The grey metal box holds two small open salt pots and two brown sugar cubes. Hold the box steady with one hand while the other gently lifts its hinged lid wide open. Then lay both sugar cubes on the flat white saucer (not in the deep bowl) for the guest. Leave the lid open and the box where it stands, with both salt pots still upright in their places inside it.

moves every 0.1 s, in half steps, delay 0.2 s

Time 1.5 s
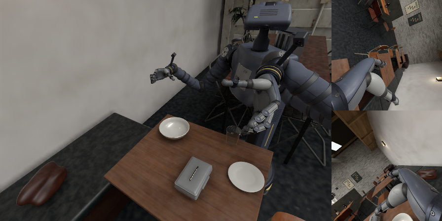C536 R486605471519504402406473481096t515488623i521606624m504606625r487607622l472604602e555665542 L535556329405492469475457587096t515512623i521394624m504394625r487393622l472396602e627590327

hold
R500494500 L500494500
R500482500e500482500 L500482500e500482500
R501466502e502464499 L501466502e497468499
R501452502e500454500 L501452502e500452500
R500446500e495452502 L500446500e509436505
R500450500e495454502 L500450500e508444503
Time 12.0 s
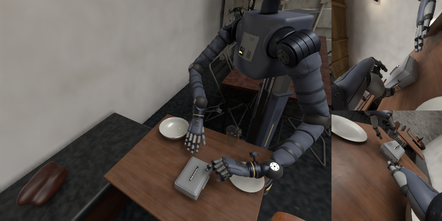C536 R528679411498600494465494407028t556604574i527640601m505653602r483645598l461620588e539617516 L533665353422562490562573472034t515487624i515419625m506456574r490460566l479461560e648630389

R496508482 L479508507501500502500
R500504485 L483504505
R500500485 L487500506
R499500487 L491500504
R500500489 L495500502
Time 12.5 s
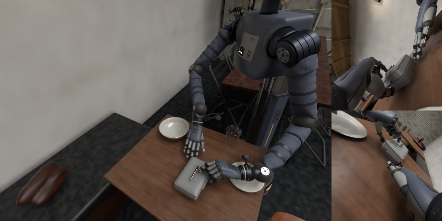C536 R526684405497600493466493406028t556604574i527640601m505653602r483645598l461620588e538615509 L527669355420559492559576474034t515487624i515419625m506456574r490460566l479461560e640634392

hold
hold
hold
L500498500499500498500t500497500i500504500
Rm502502498 L500494500t500492499i500508499m500500498r500500498l500500498
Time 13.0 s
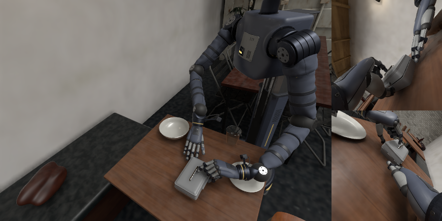C536 R526684403497600493465493406027t556604574i527640601m503652603r483645598l461620588e538615506 L526669355420560492560576474035t515487624i515419625m506456574r490460566l479461560e640634392

L500488500498500495500m500500497r500500497
Rm503502498 L498482501497500488500t501491499i501506499m500500497l500500498
Rm503503497 L495472502495500483500t501491500i500504500m500500498r500500498l501499498
L491464504491500480500t501489499i500504500m500500498r500499498
Rm503503497 L490468507490500478500t501488499i500506500
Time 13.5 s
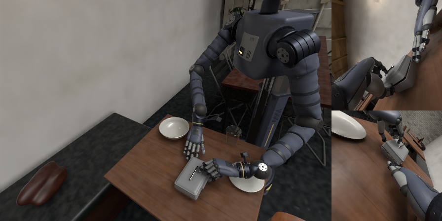C536 R526684403497600493465493406027t556604574i527640601m503652603r483645598l461620588e538615506 L526667355424565490565571473028t515485624i516428624m506456571r490460563l478461558e642632389

L488474508491500480500t500499500i500496501m500501503r500500502l500501503
Rm504501498 L486476508492500482500i499494501r500501503l500501503
Rm504500500 L484474514493502485500t500498500i499495500r500501503
Rm504501498 L485476515494502487500i500499500m500499502r500500502l500500501
Rm504503495 L491482509494500487500t501494500i500501500e423368377
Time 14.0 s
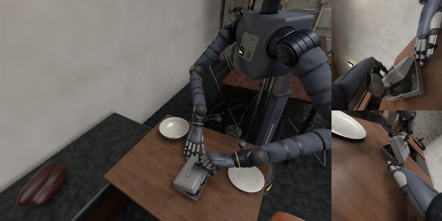C536 R526684403497600493465493407028t556604574i527640601m503652603r483645598l461620588e539615506 L523660357438577484576556467027t514484624i515426626m506457573r490460565l479461559e648616361

R500500500m504503496 L496486500493498485500t501494500e434396420
Rm504504495 L494486501493500485500t501494500i500501500e446428452
Rm504503497 L490482502493500484500t500497500i500501500
Rm504503496 L485478507491500480500t501492499i501507499m500500499r500500499l500500499
R501498497 L481476511489500476500t501486497i502514497m500500497r500500497l501500497
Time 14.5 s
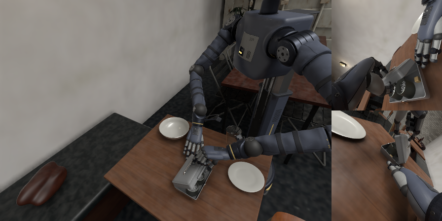C536 R526685403497600493465493407028t556604574i527640601m505653602r483645598l461621588e538615506 L521656359448583480583544464023t515479625i515427625m506456574r490460566l479461560e631587333

L476476515488500473500t500497499i500501500m499500500r499500500l501500500
Rm502502497 L473474518489500470500t499501500i499498501m500500501r500500501l500500501
Rm502502498 L470474520488500468500m500500502r500500502
L466478526488500468500t499495499i500503499
Rm502501499 L465480529488500468500t500492499i501506499m500500499r500500499l500500499
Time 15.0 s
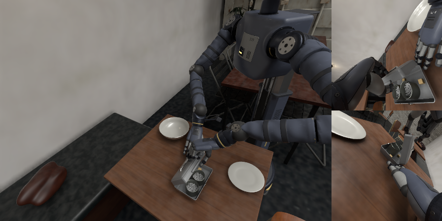C536 R526684403497600493465493406028t556604574i527640601m505654601r483645598l461621588e538615506 L516650361469590471590519462020t516478624i515429626m506457574r490460566l479461559e618578329

L464484527490500472500t500495499i500504499m500500499r500500499
R502500499 L466490526491502480500t500501500i499499500m500499500r499500500l501500500
R502500499m501501499 L469496525495500489500t500503500i499497500m500500501r500500501
L472502521498500495500t500504500i500496500
L475508518
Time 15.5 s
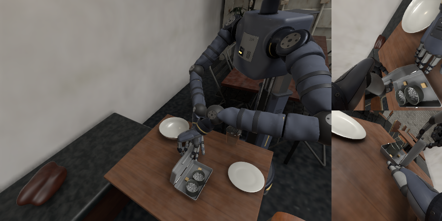C536 R526684403497600493465493406028t556604574i527640601m505654601r483645598l461621588e538615506 L507646368490592462592493460018t515476624i515430625m506456573r490460565l479461559e601585332

R501500497 L477512517t500502500i500498500
L479512516
L482512513501500502500t500501500
L484510509
L488508508t500502500i500500501
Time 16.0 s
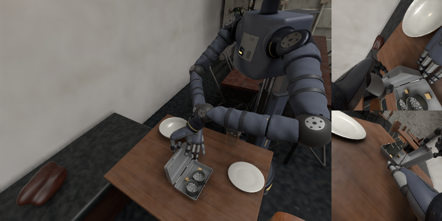C536 R526685402497600493465493406028t556604574i527640601m504654601r483645598l461621588e539615506 L501649373492592461592492461024t515479624i515425625m506457574r490460566l479461559e592590336

Rm501500500 L489496509
L489480509501500502500t500501500i500501500
L490454507i500501499
Ri500503496 L496438502i500503499
L510442489505500502500t501493500i501508499m500500499r500500499
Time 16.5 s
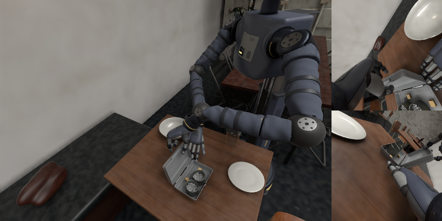C536 R526684402497600493465493406028t556604574i527640601m504654602r483645598l461621588e539615506 L497647375491592462592493461025t515481624i515426626m506457574r490460566l479461559e589592338

L525460472509500505500t500496500i500503500m500500501r499500500
Rm502500500 L540482456511500506500i500502500m500500501r499500500
R500498500500500500500 L549498448514500507500t501488498i501511498m500500498r500500498l500500498
L550506445517500508500t500499500i499501500m500499500r501500500l500500501
L545506449514500507500t501491498i501508498m500500499r500500499l500500499
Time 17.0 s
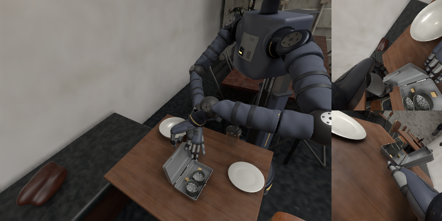C536 R526684402497600493466493406028t556604574i526640601m504654602r483645598l461621588e539615506 L503637369487594468592499460018t515476624i516431625m506457574r490460566l479461559e596584333

R500500500i500504495 L530504465511500504500t499505501i499494501m500500501r500500501l500500501
L518502481r500500501
Ri500504494 L508502492503500501500
Ri500504494
Ri500504493 L500500500
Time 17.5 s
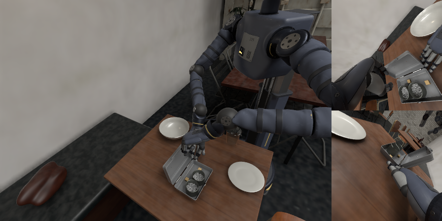C536 R526684402497600493465493406028t556604574i527641601m505654602r483645598l461621588e538615506 L511638359483596477592507461015t515474624i515432625m506457574r490460566l478461559e612575328

Ri500504492
Ri500505492 L501502502t500499500
Ri500504492 L504508505499502498500t501494499i501504499r500500499
Ri500502495m501500500 L511520510499508498500t500499500i500499500r499500500
R500498500i500503495 L522540521497516497500t500495499i500505499m500500499r500500499l500500499
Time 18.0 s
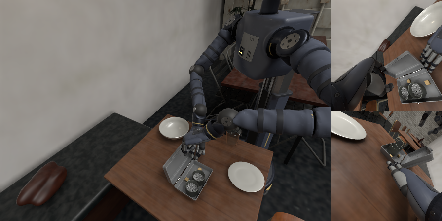C536 R526685403497600493465493406029t556604574i527642597m505654602r483645598l460621588e538615506 L511638360483596477592507461016t515475624i515431625m506457574r490460566l479461559e612574328

R501496506i500504495 L533558529494522496500t501490498i501510498m500500497r500500497l501500497
R501494517i500503497 L539568533494524496500t501487497i501513497
R503486531i499503498 L539570533494524496500t500506501i499495501m500500502r500500502l500500501
R508470547i500500502m499500500 L532566527494520496500m500500502r500500502l500500502
R507454560i500498504 L520558520497514497500m500500502r500500502e494518505
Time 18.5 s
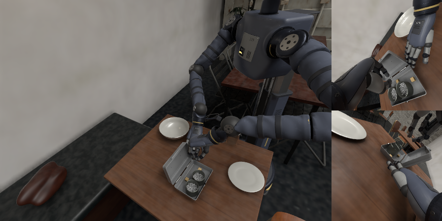C536 R526684405497600493466493406030t556604574i527645592m506653602r483645598l460621588e538615508 L519652366482595476584502445000t516463622i517442623m507457571r490460563l479461557e613577329

R503438571l500502497 L509546511499508498500r500500501l500500501e491514504
R499430577i500498504 L503532503
R496432579i500499502 L502516499
R493438573i500500501 L500506500
R495456553
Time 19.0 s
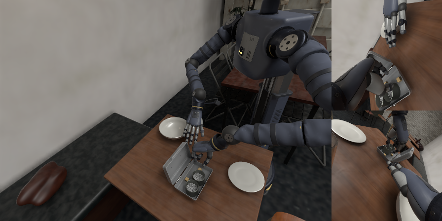C536 R527667424496600493466492407030t556604574i527643597m505653602r483645598l461621588e532609531 L523665369481595476578499438016t515475624i515432625m507457574r490460566l478461559e611582330

R498476529
R499490512
hold
hold
hold
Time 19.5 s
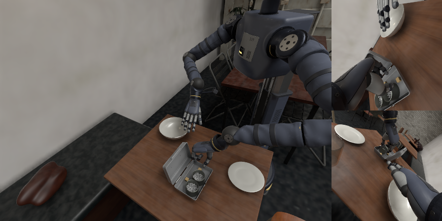C536 R526660432497600493466492406030t556604574i527644597m505653602r483645598l461621588e531605539 L523665369481595476578500438016t515475624i515432625m507457574r490460566l478461560e611582330

L501508502
L502520499500502500500
L502534499501504502500
L501544497
L502542499500502500500
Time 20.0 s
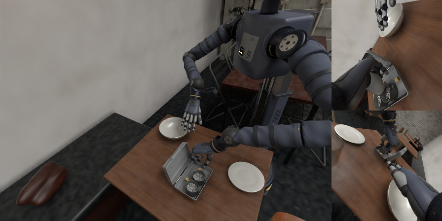C536 R526660432497600493466492406030t556604574i527644597m505653602r483645598l461621588e531604539 L523668369481595476578500437016t515475624i515432625m507457574r490460566l478461560e611583330

L500532500t500498500i500501500
L500520500t500496500i500503500r500500499
L500512500t500499500i500501500r500499500
Lt500497499i500503499
Lt500501500i500500501
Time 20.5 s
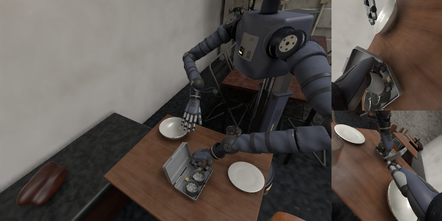C536 R526660432497600493466493406030t556604574i527644597m505653602r483645598l461621588e531604539 L523676369480595476577500436012t515472624i515433625m507457574r490460566l478461560e610588332

L500502500i500499501
Lt500498501i500503501
Li500505500r500501500
Lt500496500i500505500
Lt500494500i501505500
Lt500497499i500503499
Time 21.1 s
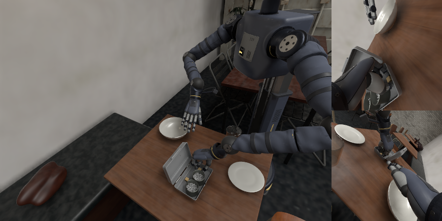C536 R526660432497600493466492406030t556604574i527644597m505653602r483645598l461621588e531604539 L523677369480595477577500436009t515471625i515437626m507457574r490460566l478461560e610588332

Lt500493498i501508498m500500499r500499499l501500499
Lt501489497i502513496m500500497r500500497l501500497
L502502499t501487496i502514495
Lm500500497r500500497l501500497
Lm500500497r500500497l501499497
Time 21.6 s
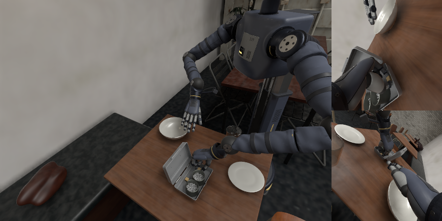C536 R526660432497600493466492406030t556604574i527644597m505653602r483645598l461621588e531604539 L523677369480595477577500436003t515467624i516441626m507456572r490460564l479461558e610588332

Li502513496m500500497r500500497
Lm500500497r500500497l500500498
Lm500500497r500500497l500500498
L502500499
L501496497498502501500m500500497r500499498l500499498
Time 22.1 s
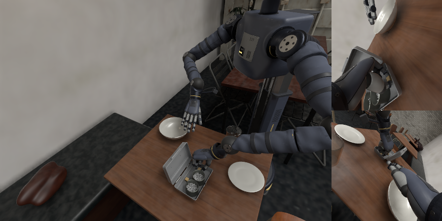C536 R526660432497600493466492406030t556604574i527644597m505653602r483645598l461621588e531604539 L523677369480595476577500436003t515467624i516441626m507456567r491460560l479460554e610588332

L499484498t502490497i502511496m500500497
L498466501t501494499i501507498m500499498l500499499
L500448500500498500500t501495499i501506498r499498500l500499500
L506438499m500500501l500500501
L522442495500490500500t501493498m500500502
